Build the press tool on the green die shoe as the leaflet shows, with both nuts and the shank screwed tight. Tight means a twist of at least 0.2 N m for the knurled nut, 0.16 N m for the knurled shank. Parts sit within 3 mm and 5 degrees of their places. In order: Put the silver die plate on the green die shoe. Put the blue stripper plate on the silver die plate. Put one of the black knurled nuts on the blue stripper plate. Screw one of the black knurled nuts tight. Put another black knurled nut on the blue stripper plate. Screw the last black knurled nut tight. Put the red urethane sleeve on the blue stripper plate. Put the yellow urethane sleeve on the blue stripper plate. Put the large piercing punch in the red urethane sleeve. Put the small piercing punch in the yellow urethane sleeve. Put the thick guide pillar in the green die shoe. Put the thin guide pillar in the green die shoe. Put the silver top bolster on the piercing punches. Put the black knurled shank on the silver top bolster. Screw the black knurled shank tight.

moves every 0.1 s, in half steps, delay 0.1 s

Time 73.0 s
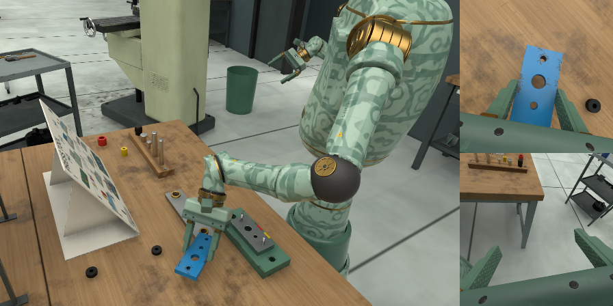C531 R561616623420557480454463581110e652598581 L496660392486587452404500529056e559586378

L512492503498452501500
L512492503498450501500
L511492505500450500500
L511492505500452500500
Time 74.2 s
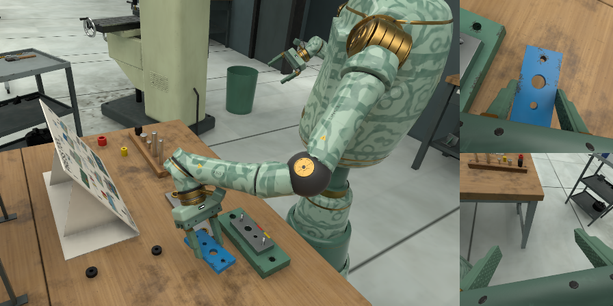C531 R561616623420557480454463581110e652598581 L504657395537587466433500426056e551592390

L508492507498452501500
L508494507500452500500
L509494509500452500500
L509492509500452500500
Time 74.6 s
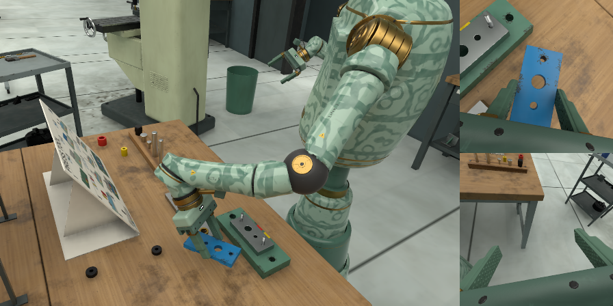C531 R561616623420557480454463581110e652598581 L506656396546587483464500407056e549590390

L509492509499452498500
L506494508499452498500e505498494
L504494509500452500500
L507494510500452500500
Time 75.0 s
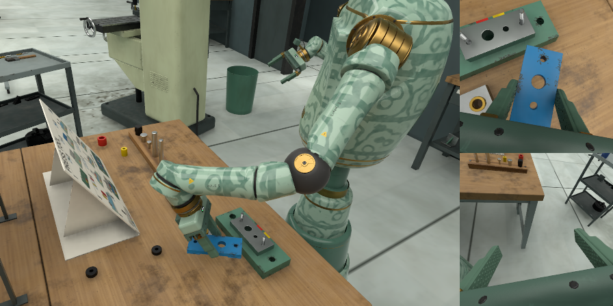C531 R561616623420557480454463581110e652598581 L507656398550587501501500400056e549589388

L506492508498452501500
L506492508500452500500
L504492509500452500500
L503494508500452500500
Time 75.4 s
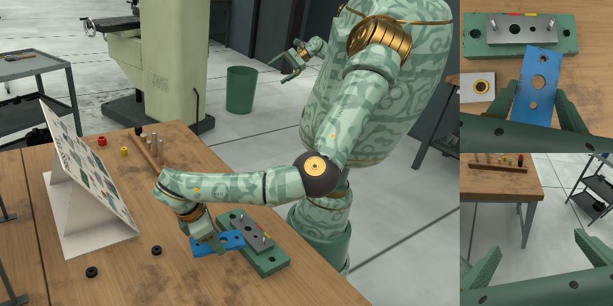C531 R561616623420557480454463581110e652598581 L508655400546587519538500407056e553588383

L503494508500452500500
L503492508500452500500e529498482
L503492508500452500500
L504492505500452500500
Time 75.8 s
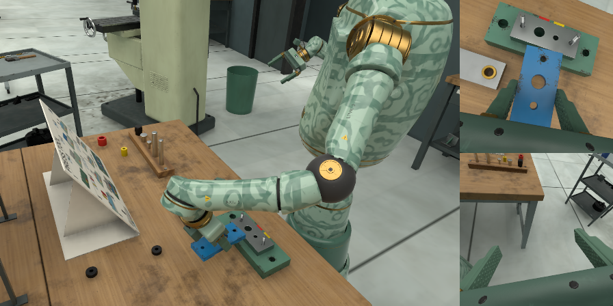C531 R561616623420557480454463581110e652598581 L509655402536587535569500428056e559587379

L504492505500452500500
L502494506502452499500
L502494506502452499500
L502494506500452500500
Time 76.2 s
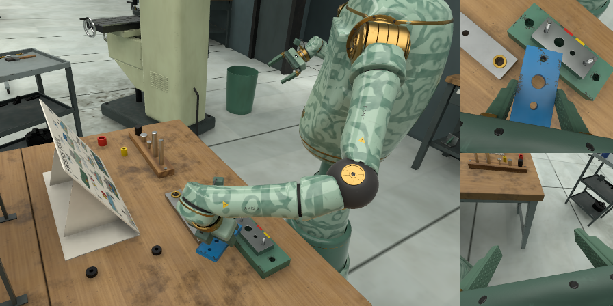C531 R561616623420557480454463581110e652598581 L509654403521587546591500458056e567585374

L502492503500452500500e542496487
L501492502500452500500
L502494503500452500500
L501494504500452500500
